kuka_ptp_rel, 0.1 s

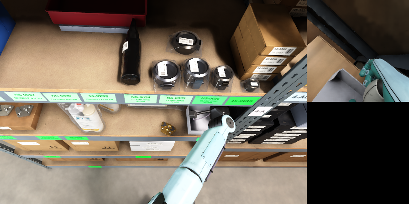R joints 61 16 -22 92 118 42 -121, 551 -732 1079, 53 -61 -59, 45 -39 80, 36, tips 13 10 116, 16 78 108, 6 43 74, -10 41 69, -22 39 59. Torso joints 331. Camera 400 -189 1766, 30 -37 -88, -71 -70 5

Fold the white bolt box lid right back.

GRIP(34.3)
SET_thumb({thumb_x 1.4, thumb_y 1.0, thumb_z -2.0})
